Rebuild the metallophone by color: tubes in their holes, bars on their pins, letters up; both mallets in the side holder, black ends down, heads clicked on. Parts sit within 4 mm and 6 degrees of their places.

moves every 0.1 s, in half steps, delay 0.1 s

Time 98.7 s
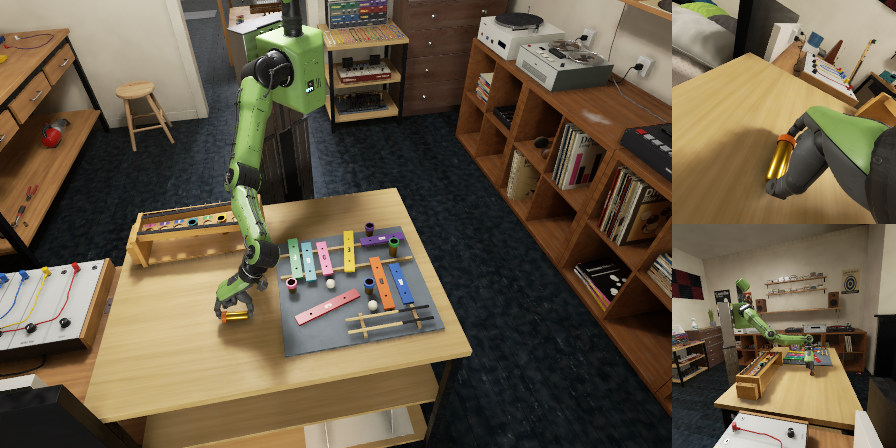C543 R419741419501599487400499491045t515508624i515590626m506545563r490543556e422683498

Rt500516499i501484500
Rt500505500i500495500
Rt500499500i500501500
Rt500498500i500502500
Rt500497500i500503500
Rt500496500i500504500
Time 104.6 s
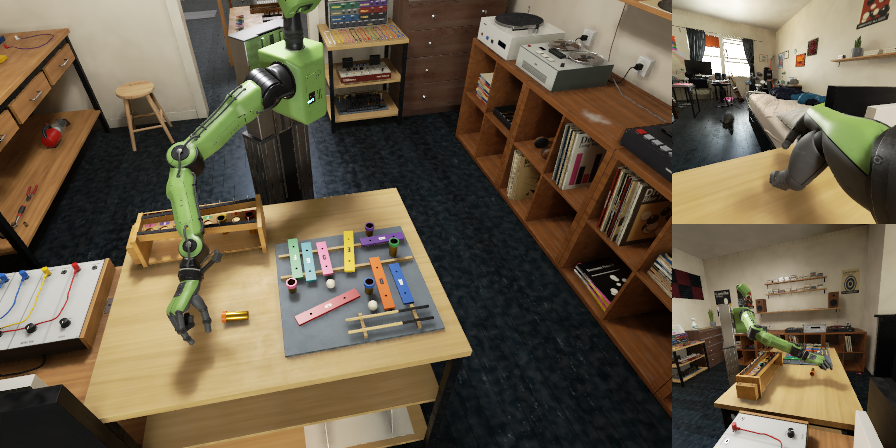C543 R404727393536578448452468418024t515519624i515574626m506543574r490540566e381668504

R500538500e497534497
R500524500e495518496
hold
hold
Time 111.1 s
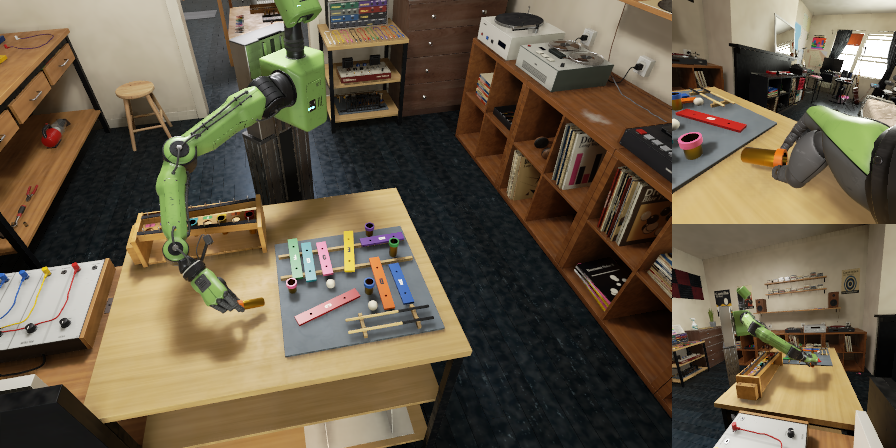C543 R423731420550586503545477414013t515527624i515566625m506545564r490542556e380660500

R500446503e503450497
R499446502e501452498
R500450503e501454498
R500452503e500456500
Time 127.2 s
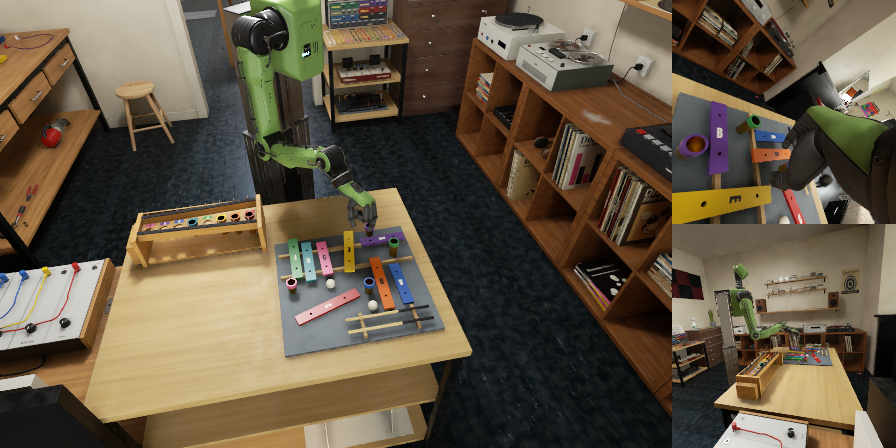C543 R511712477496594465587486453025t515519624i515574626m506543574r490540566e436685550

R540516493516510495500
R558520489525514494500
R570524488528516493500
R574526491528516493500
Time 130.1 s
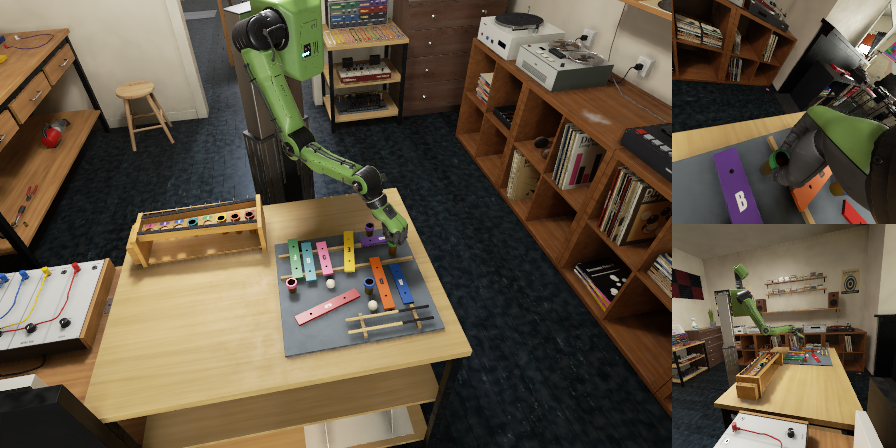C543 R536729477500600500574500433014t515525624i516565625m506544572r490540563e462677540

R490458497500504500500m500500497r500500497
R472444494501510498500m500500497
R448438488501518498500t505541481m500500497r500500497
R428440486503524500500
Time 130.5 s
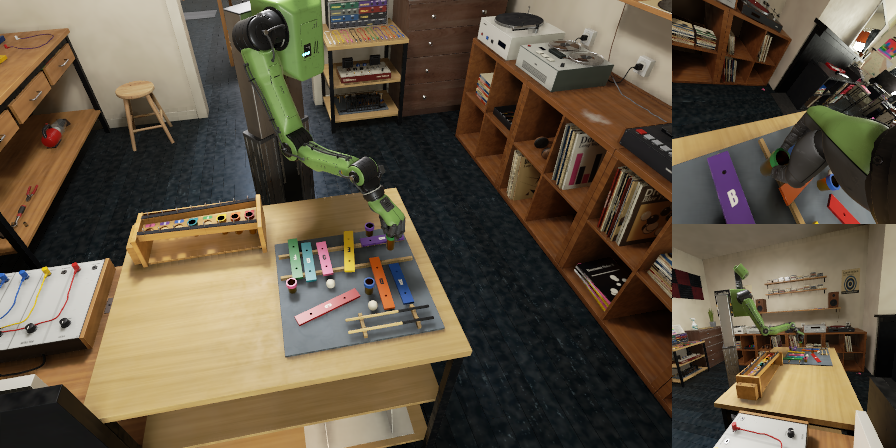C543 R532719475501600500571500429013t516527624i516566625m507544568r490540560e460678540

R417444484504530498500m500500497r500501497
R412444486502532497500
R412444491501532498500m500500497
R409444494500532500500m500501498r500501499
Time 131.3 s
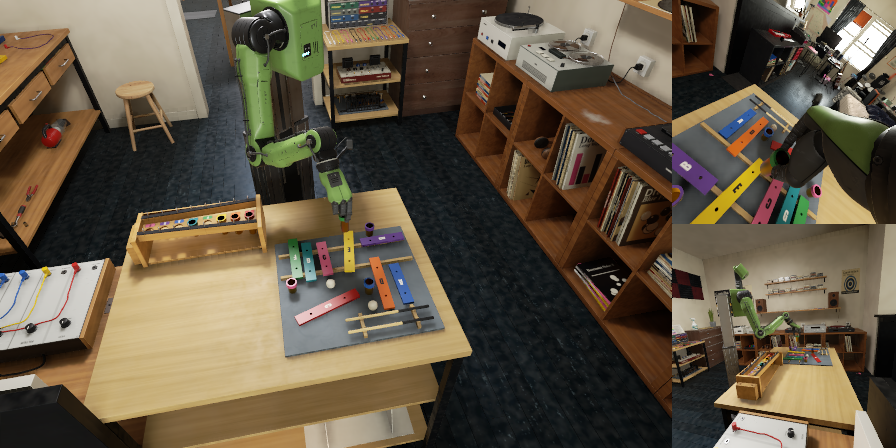C543 R495695472504600500531499405014t516527624i515566625m507545563r490542556e433680534

R448468503499520502500
R477486500499510502500
R496496499
hold
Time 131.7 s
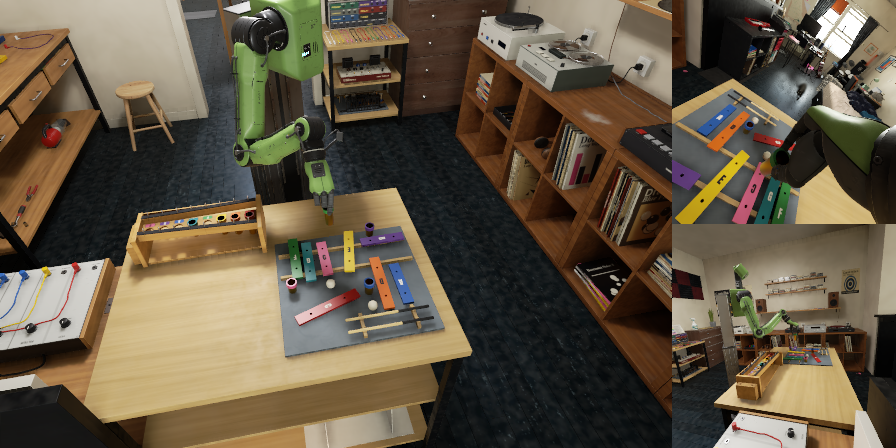C543 R486689472504600499519498402014t516527624i515566625m507545562r490543556e424678530

hold
B500500497
B500500488
R500500500 B500500475
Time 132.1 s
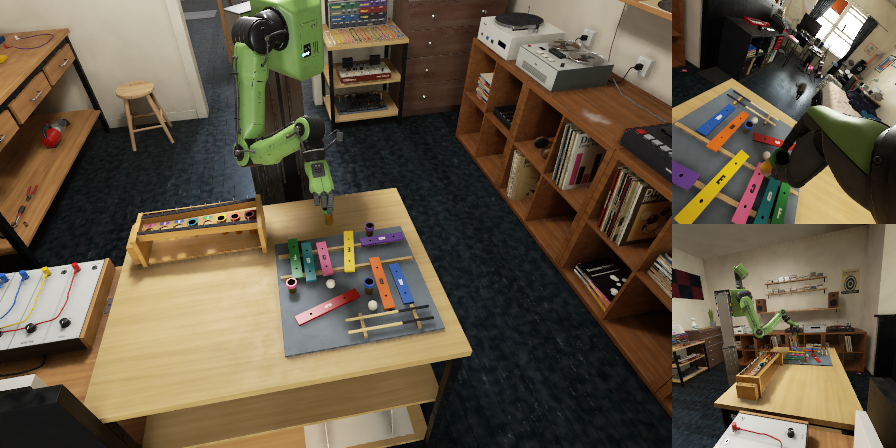C543 R485689472504600499518498402014t516527624i515566625m507545562r490543556e424678530

R498500499 B500500461
B500500450
R497500501 B500500440
B500500433
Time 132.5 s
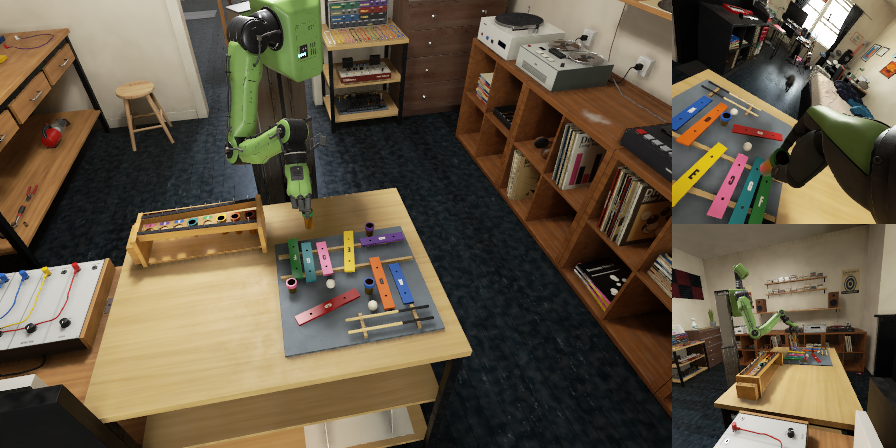C543 R468689469503600498506498400014t516527624i515566625m507545562r490543556e416678533

B500500427
B500500424
B500500423
B500500425
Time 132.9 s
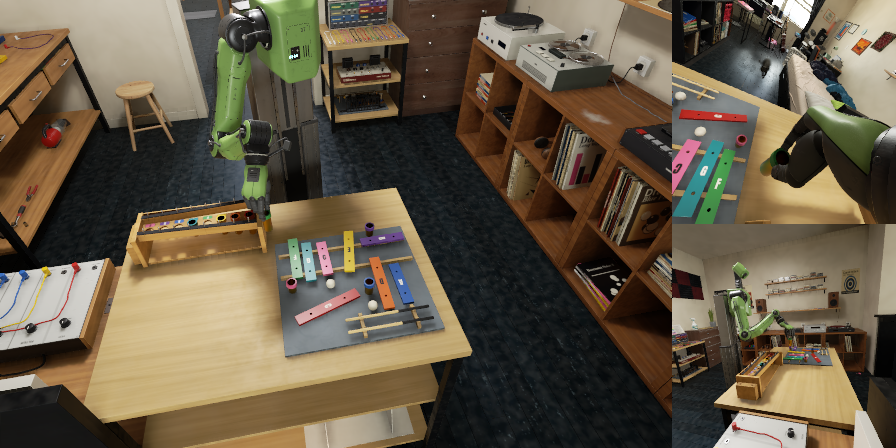C543 R437689468503600498484498401014t516527624i515566625m507545562r490543556e401678542

B500500431
B500500437
B500500446
B500500456
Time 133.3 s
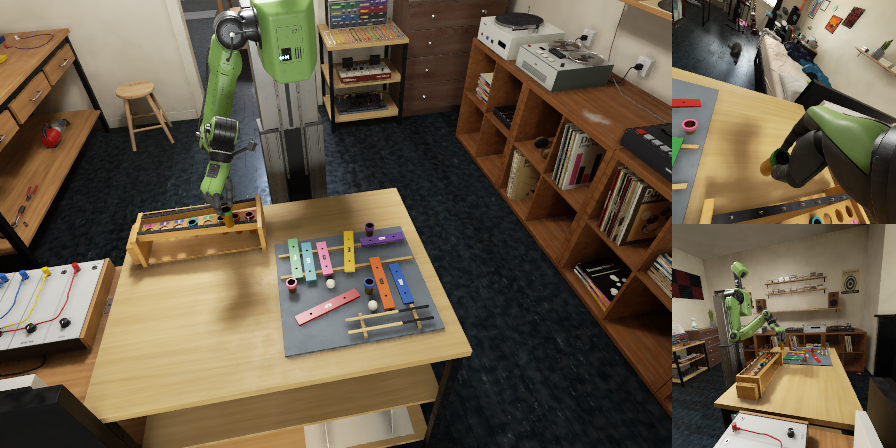C543 R409689474503600497464498407014t516527624i515566625m507545562r490543556e388678554

B500500467
B500500481
R502500500 B500500493
hold
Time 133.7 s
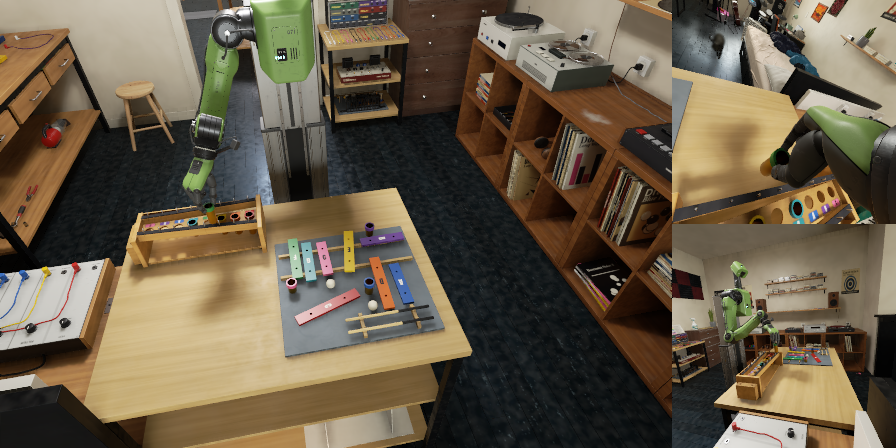C543 R398689478502600497456498410014t516527624i515566625m507545562r490543556e383678561

R502498498
hold
R500500500
hold
hold
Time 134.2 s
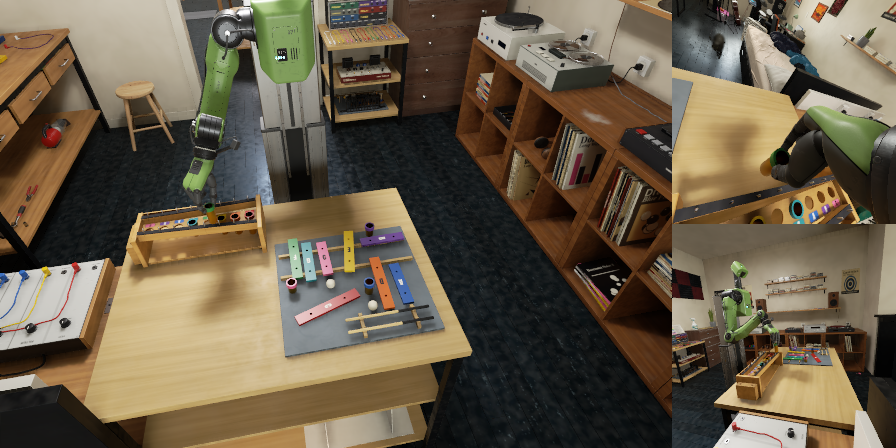C543 R399689477502600497456498410014t516527624i515566625m507545562r490543556e383678561

R486500520500508500500
R470502542502516502500
R455506559504522502500
R451512565504524504500
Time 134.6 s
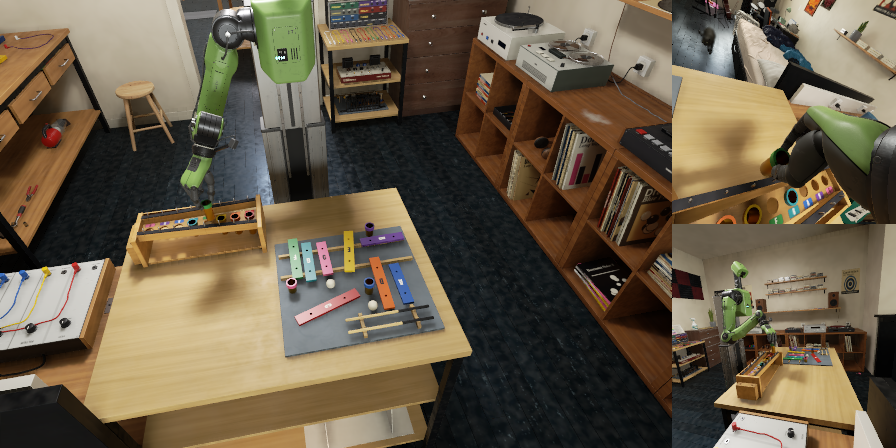C543 R394690483501600498449499414014t516527624i515566625m507545562r490543556e379677564

R459534558504518502500
R472556542
R486560522502496500500
R496552508502490500500
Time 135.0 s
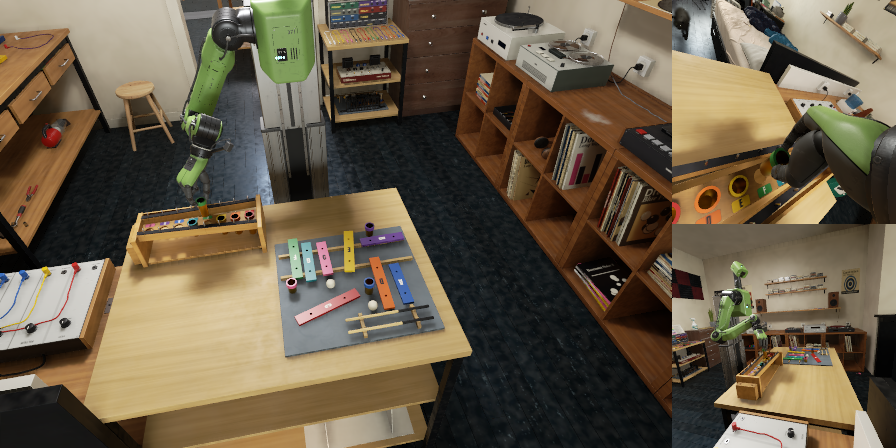C543 R386699494500600500441500419014t516527624i515566625m507545562r490543556e369674576

R500530502
R500510500
hold
hold
R500504500500498500500
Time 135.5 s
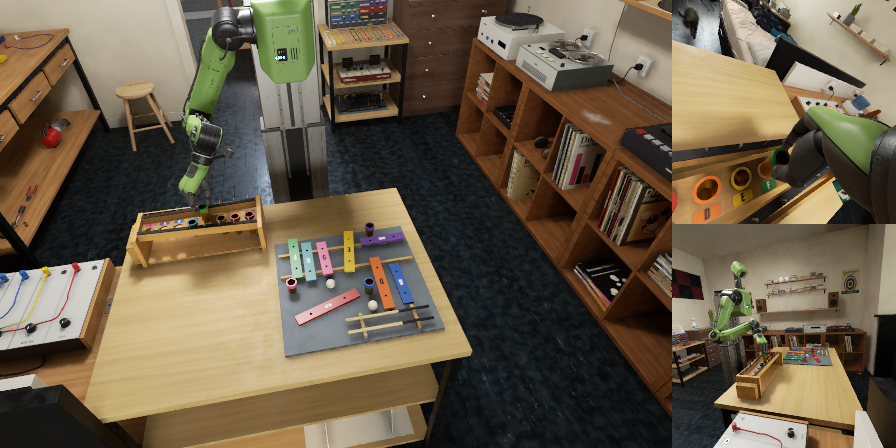C543 R386704494500600500444500417014t516527624i515566625m507545562r490543556e368674580

R500512500
R500520500500496500500
R500524500500492500500
R500532500500490500500
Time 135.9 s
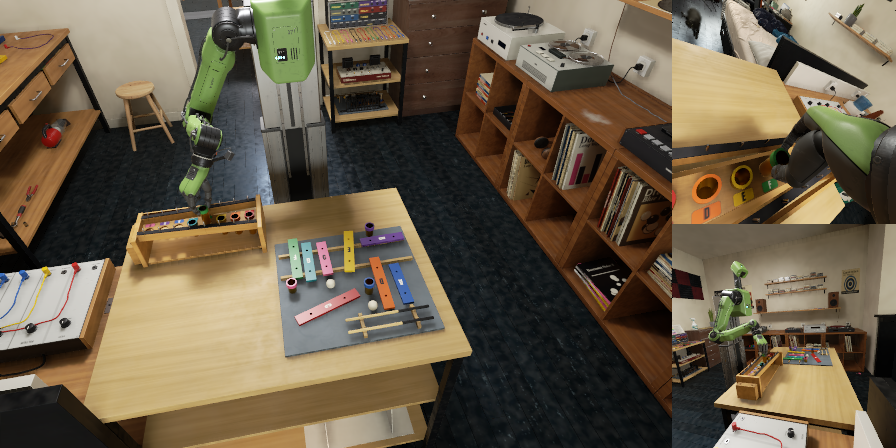C543 R386706494500600500446500416014t516527624i515566625m507545562r490543556e368674581

R500540500500488500500
R502542500500488500500
R502540500500490500500
R500524500500494500500
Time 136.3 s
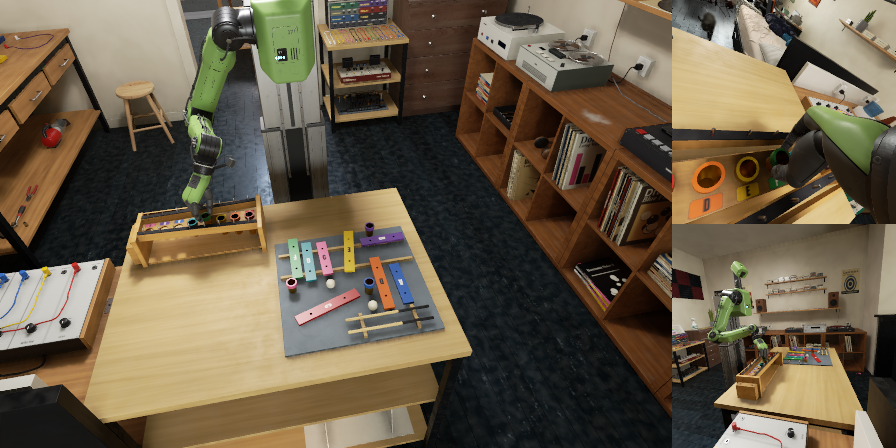C543 R386715494500600501453500412014t516527624i515566625m507545562r490543556e369675585

R500508502
hold
hold
Rt503531488i505467486
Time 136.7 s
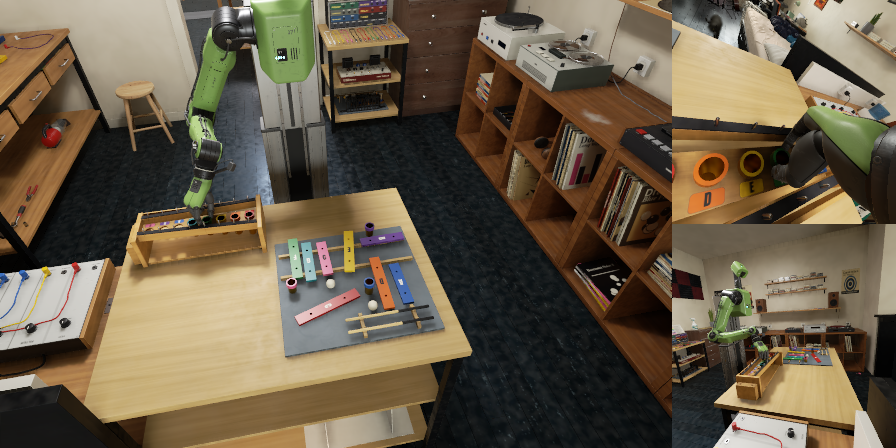C543 R386718495500600501455501411014t516527624i515566625m507545562r490543556e370675586

Rt501511497i502488497
Rt500499500i500501500
Rt500498500i499502500
Rt500497500i499503500
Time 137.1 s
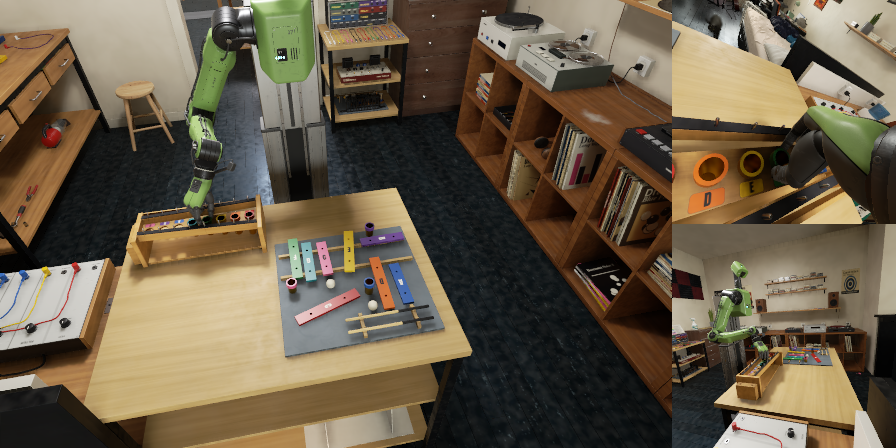C543 R386718495500600501455501411016t516525624i516567626m507545562r490543556e370675586

Rt500497500i500503500
Rt500496500i500505499m500499505r500498504
Rt500497500i500503499m500498507r500497506
Rt500499500m500499508r500498508
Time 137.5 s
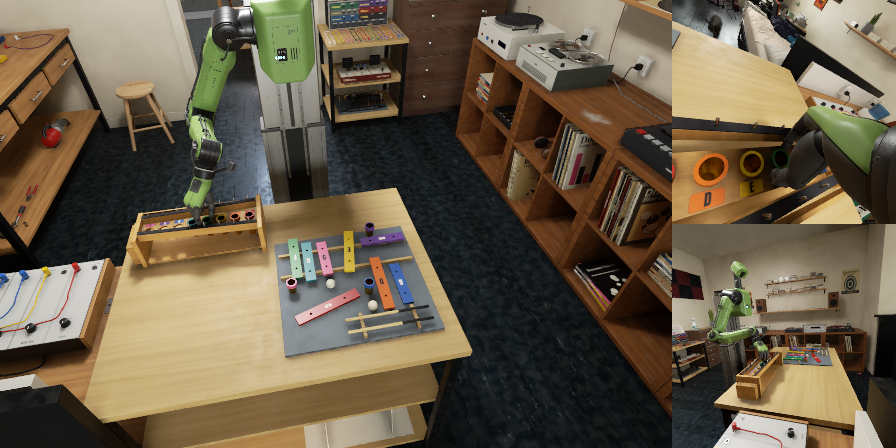C543 R386718495500600501455501411021t515522624i516571626m507545563r490542556e370675586

Rm500499507
R500498498r500500504
R500486498500504500500i499501501m500500503
R502468498500508500500r500500502
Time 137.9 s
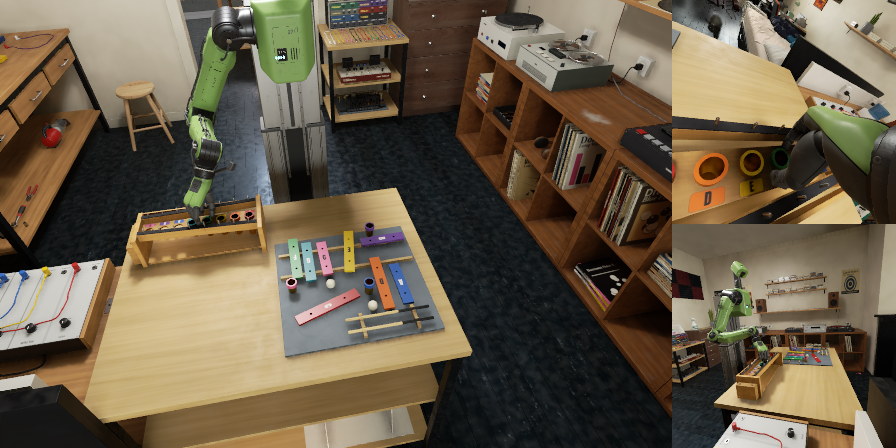C543 R386718495500600501455500411022t515521624i515572625m507543573r490540564e370675586

R502450494500510500500
R504440486498512502500i500499500
R508446458498506502500
R515462428498496502500
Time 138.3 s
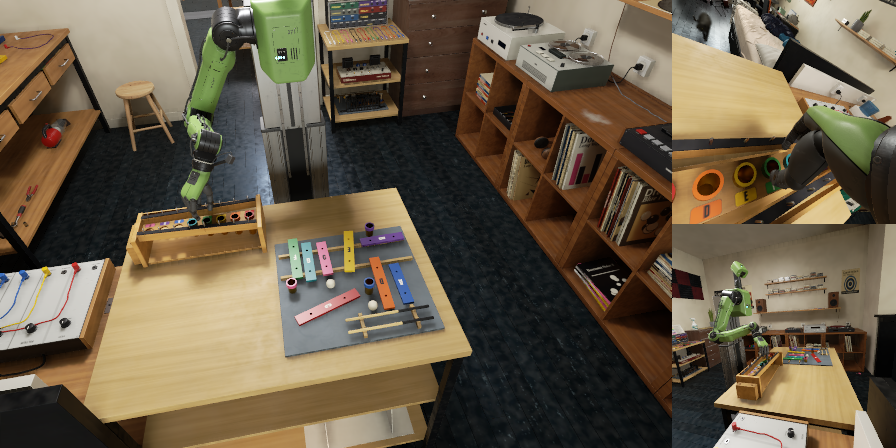C543 R386708493500600500449500414022t515521624i515573626m507543574r490540566e369674581

R517486412498490500500
R519504408498488500500
R519522408500486500500
R519534412500484500500
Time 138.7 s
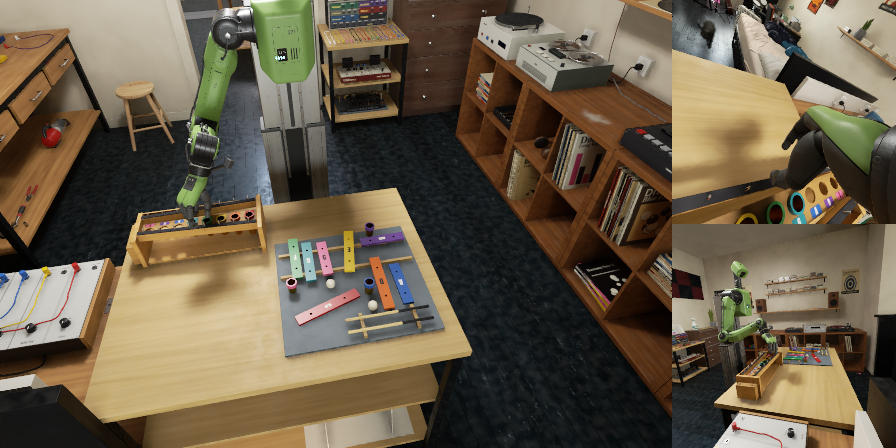C543 R390704476499600499454499411022t515521624i515573626m507543574r490540566e378677566

R519540416500484500500
R519542418500486500500
R519540426500488498500
R517534440500490500500
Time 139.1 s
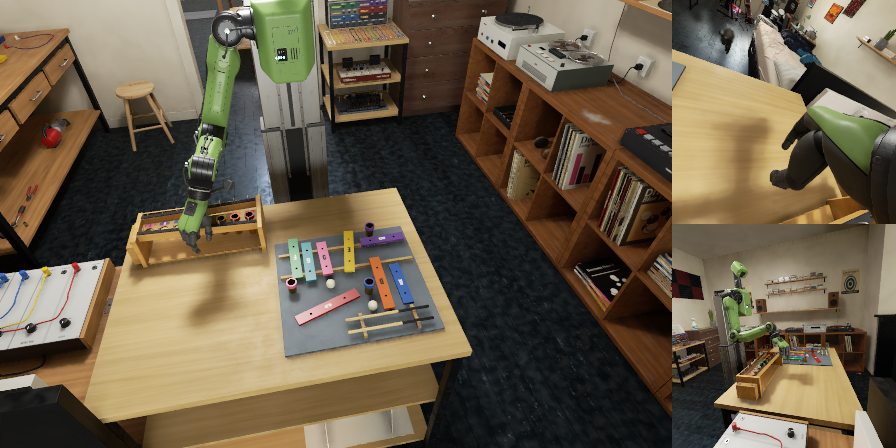C543 R394712457500600500464500407022t515521624i515573626m507543574r490540566e389677552

R508518466500494500500
R502506490
hold
hold
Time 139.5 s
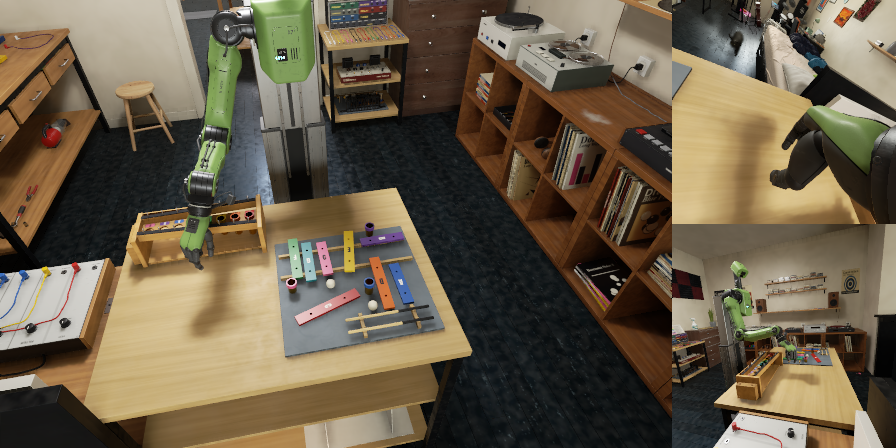C543 R397716449500600501469501405022t515521624i515573626m507543574r490540566e393675545

hold
hold
R498500500
hold
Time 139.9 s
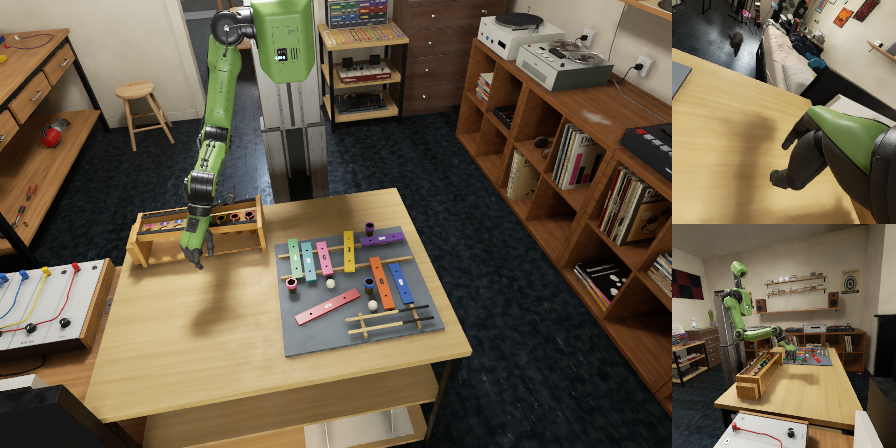C543 R397717449500600500469500405022t515521624i515573626m507543574r490540566e393675545

hold
hold
B500500503
B500500512
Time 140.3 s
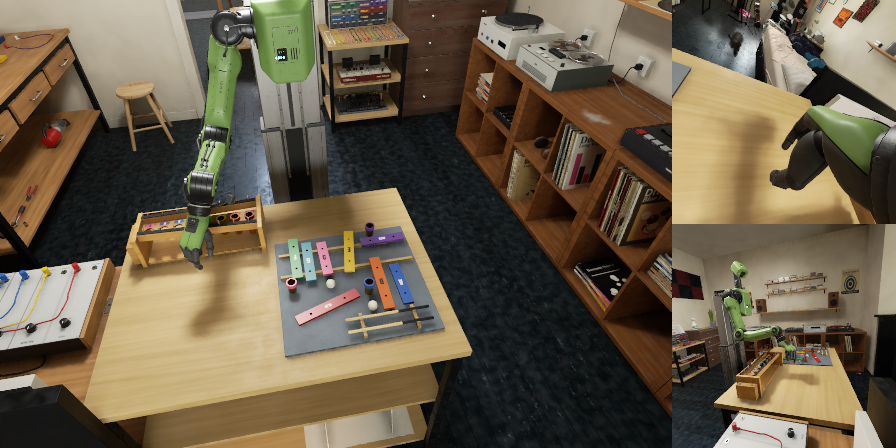C543 R396717449500600500469500405022t515521624i515573626m507543574r490540566e393675545

B500500526
R502500500 B500500539
R504500498 B500500551
R504500498500498500500 B500500560
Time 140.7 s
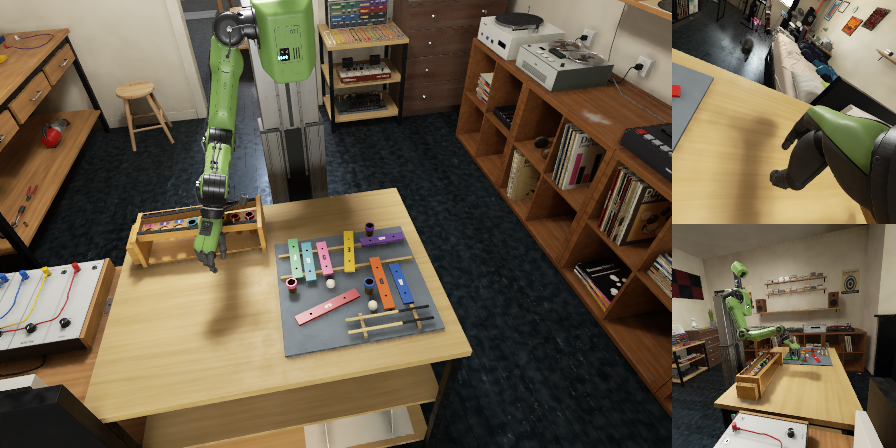C543 R410717445500600500477500403022t515521624i515573626m507543574r490540566e397675542

B500500568
B500500572
B500500575
R502500501 B500500576
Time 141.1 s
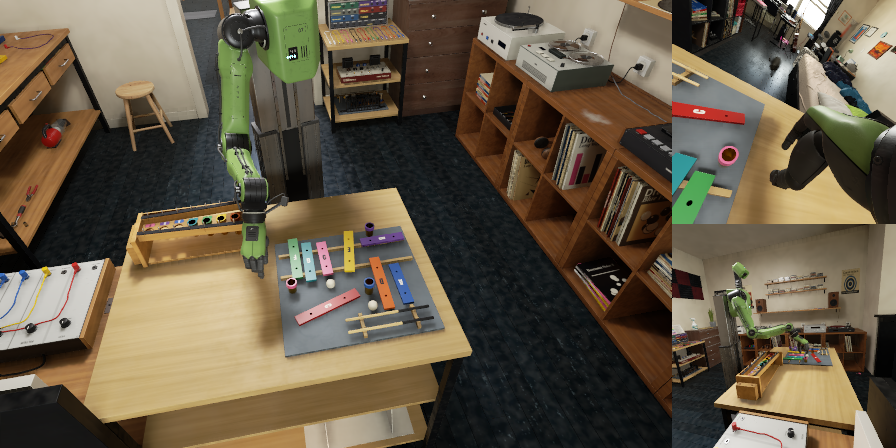C543 R445717440500600500498500400022t515521624i515573626m507543574r490540566e411675532

B500500573
B500500568
B500500561
R497498501 B500500552
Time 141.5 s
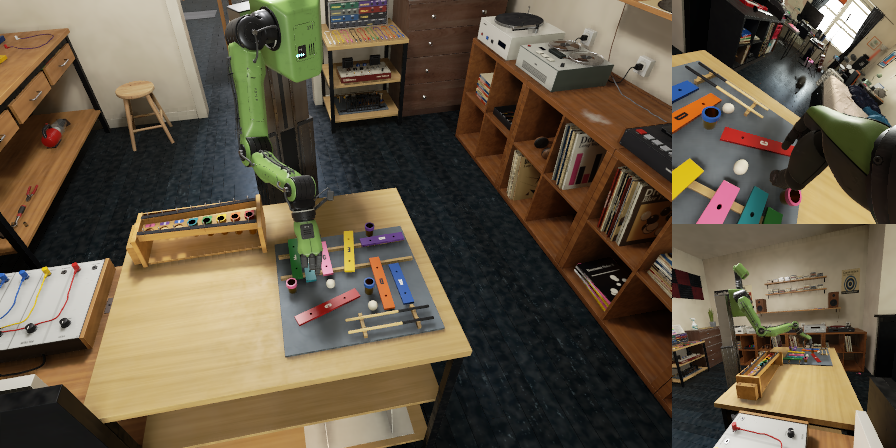C543 R481717443500600500520500402022t515521624i515573626m507543574r490540566e429675526

B500500541
B500500528
R498500499 B500500515
R496500499
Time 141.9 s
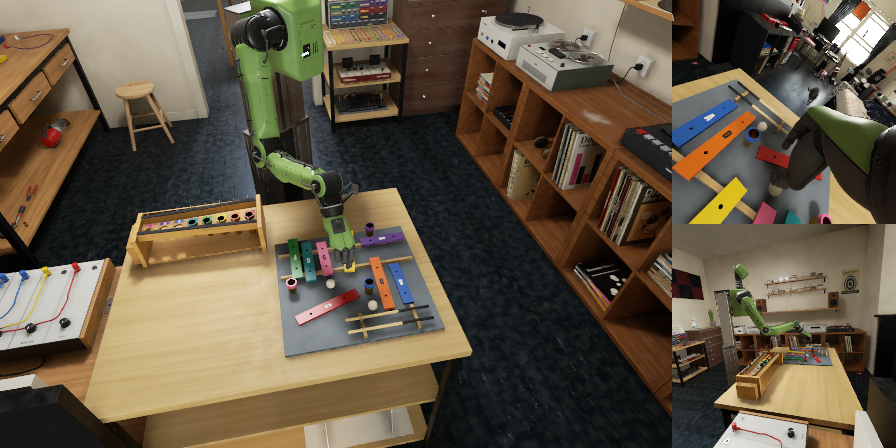C543 R498716447500600500530500405022t515521624i515573626m507543574r490540566e439675524

R497500500
R500500500500500500500
R502500501
hold
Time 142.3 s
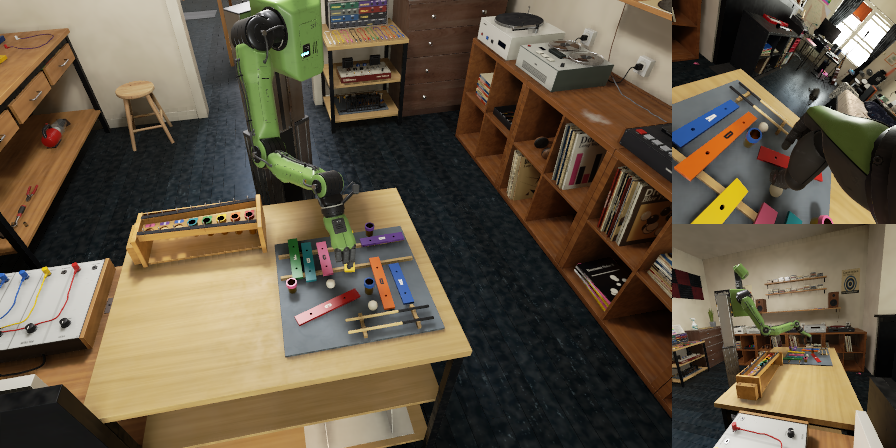C543 R498717447500600500530500405022t515521624i515573626m507543574r490540566e440675524

hold
hold
R519512487500496500500t499499500i500502499
R542524476500490500500
R558532468500486500500t500499500i500502500
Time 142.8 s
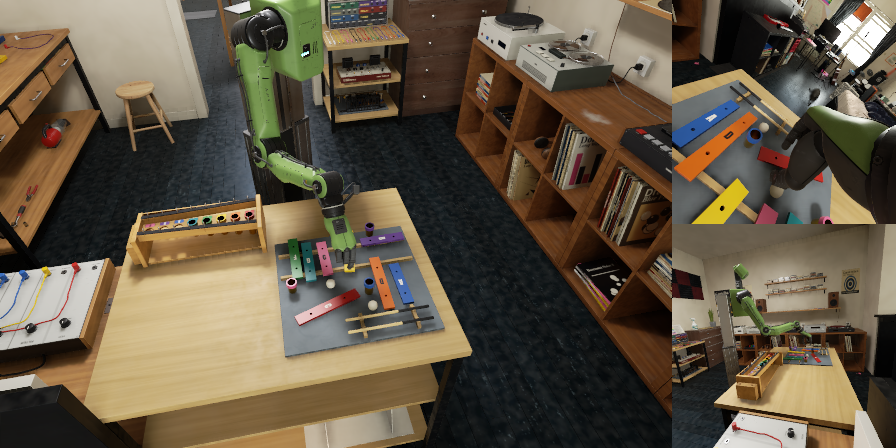C543 R500718446500600500532500405022t515521624i515573625m507543574r490540566e441675523

R561536468500486500500
R552530473500488500500
R539522484498492499500
R520512493498496499500
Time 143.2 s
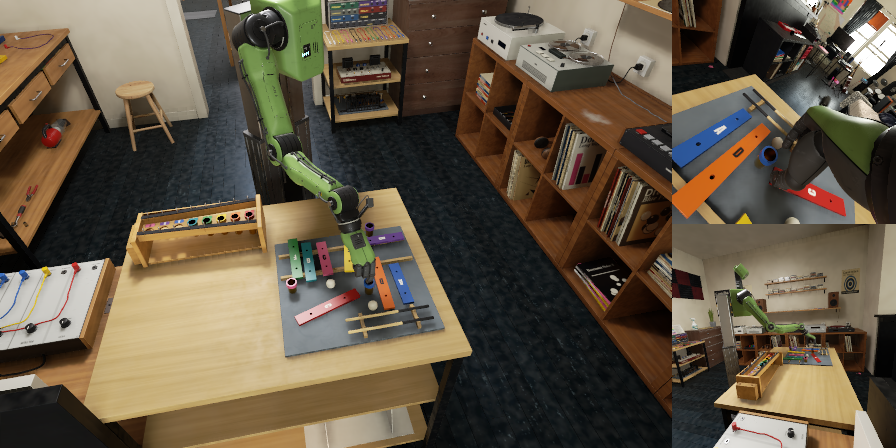C543 R512725440499600501541501409024t515520624i515575625m507544574r490540566e454669518

hold
hold
hold
R500512500500498500500
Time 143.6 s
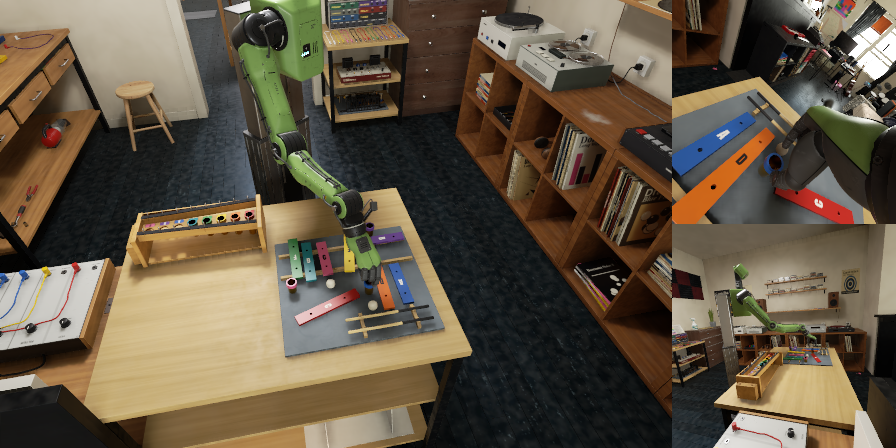C543 R514726439500600500543500409024t515520624i515575625m507544574r490540566e457667517

R500524500
R500528500
R500524500500498500500
R500514500
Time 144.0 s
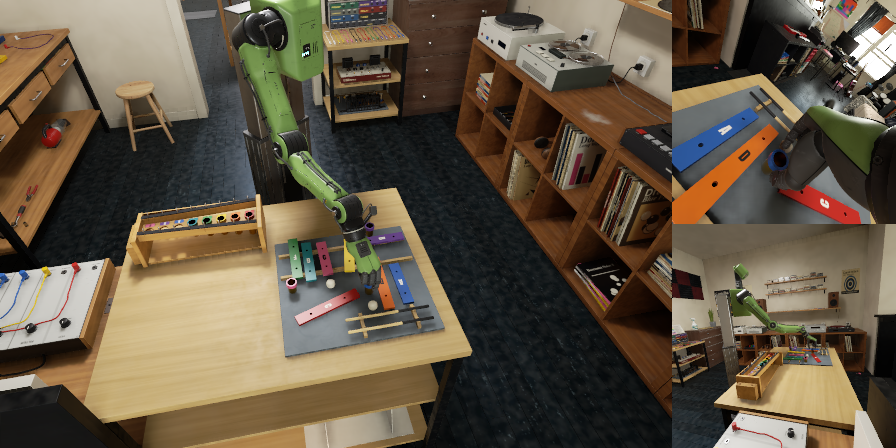C543 R514731439500600500543500410024t515520624i515575625m507544574r490540566e458667516

hold
hold
Rt500504500i500495500
Rt500505500
Ri500494500
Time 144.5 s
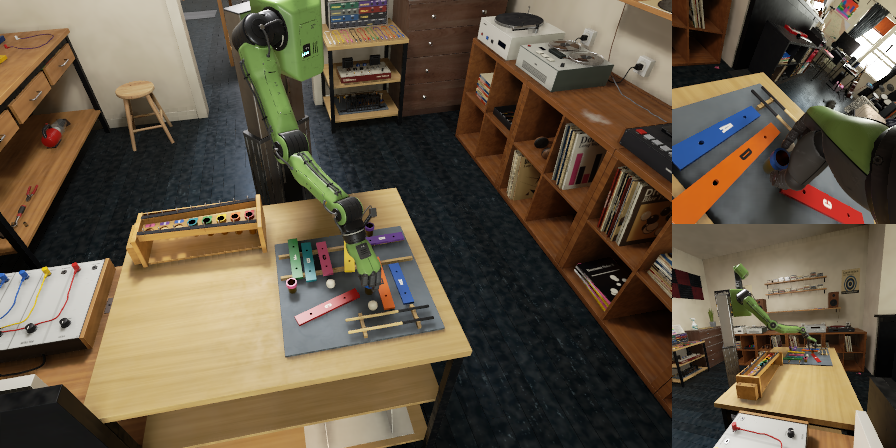C543 R515732439500600500544500410022t515521624i515573626m507544574r490540566e458666516

Rt500504500i500494500
Rt500503500i500494500
Rt500499500i500498500
Rt501515496i502484495m500500499r500500498
Rt503531489i505470488m500500497r500500497
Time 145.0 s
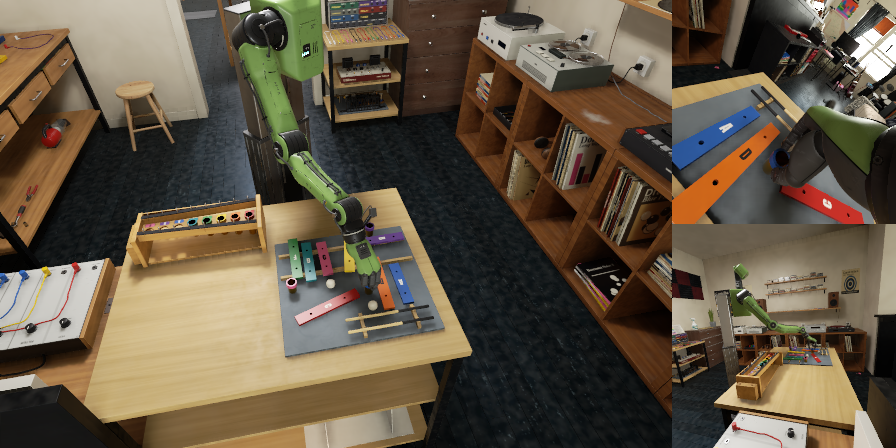C543 R514732439500600500544500410017t515524624i515568626m507544574r490540566e458666516

R500498500t505542481i508461480
R500486500m500500497r500500497
R497472500500502500500i505461479m500500497r500500497
R490458500500506500500m500500497
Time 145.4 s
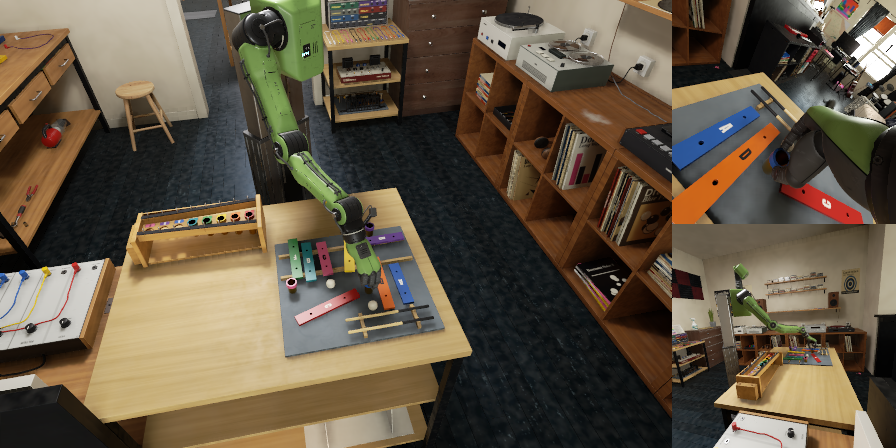C543 R514731439500600500544500410013t515527624i515566625m507544571r490540563e458666516

R479448502501510498500m500500497r500500497
R460440508501518498500
R441438513503524500500m500500497r500501497
R431440516503526500500
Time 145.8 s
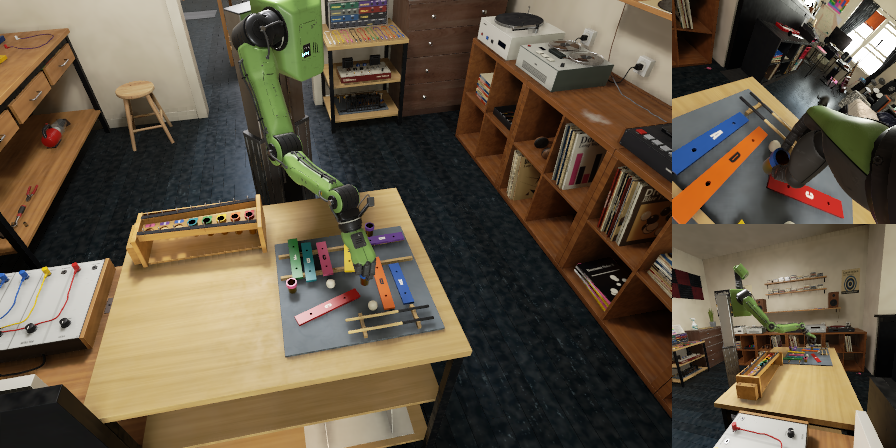C543 R510720439501600501537500407013t516527624i516566625m507544567r490540559e452670518

R429440520501528498500
R428442524501528498500m500501498r500501498
R428442527500528500500
R430444531500528500500
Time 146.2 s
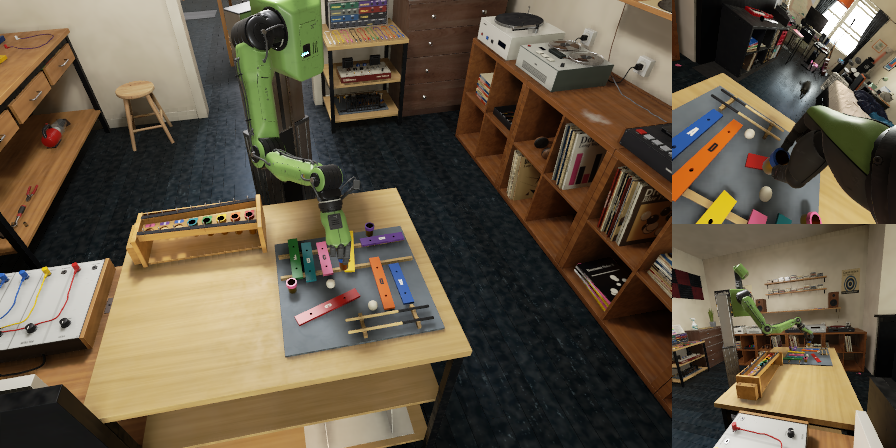C543 R494707444502600501517501401013t516527624i516566625m507544565r490541557e438673520

R432444532499528502500m500501499r500501499
R439450529499526502500
R449460525499522502500
R471478516
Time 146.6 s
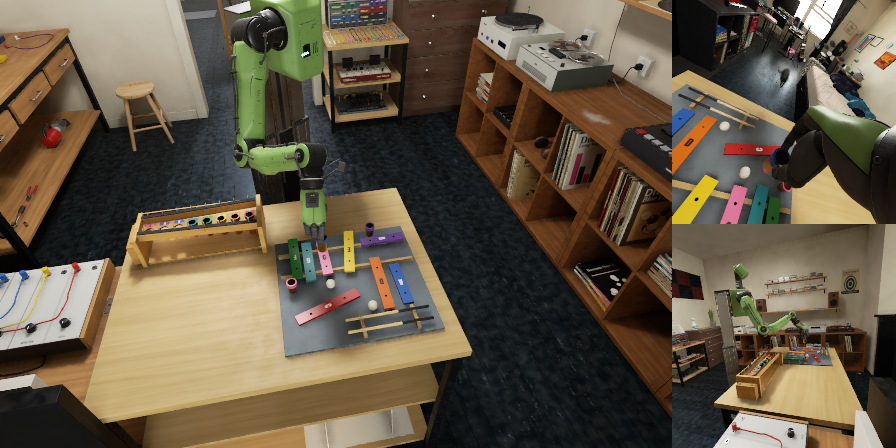C543 R480696450502600500497500400014t516527624i516566625m507545563r490543556e425673520

R491492506502504501500
hold
hold
hold
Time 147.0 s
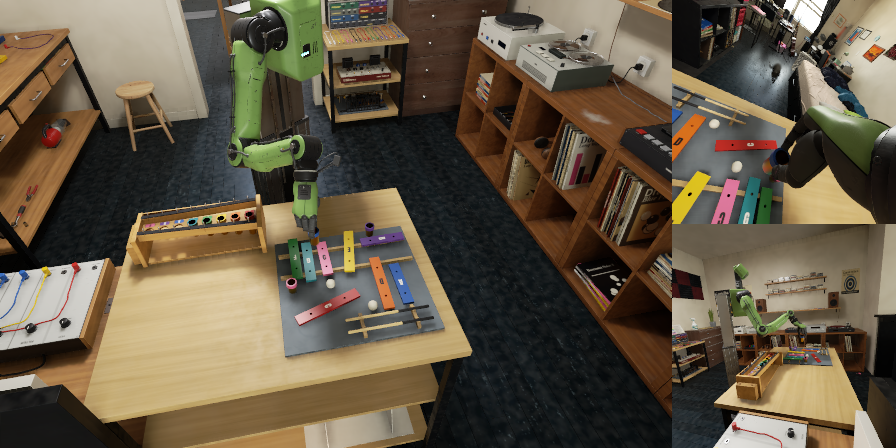C543 R476693452502600499491500400014t516527624i516566625m507545563r490543555e422672519

hold
B500500497
B500500489
B500500477
R497500500500500500500 B500500464
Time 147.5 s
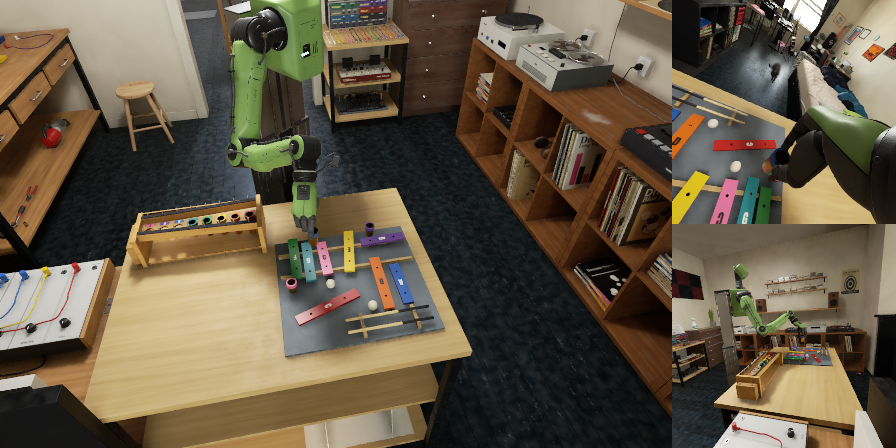C543 R474693452501600500490500400014t516527624i516566625m507545563r490543555e421672520

B500500453
R497500501 B500500444
B500500436
B500500430
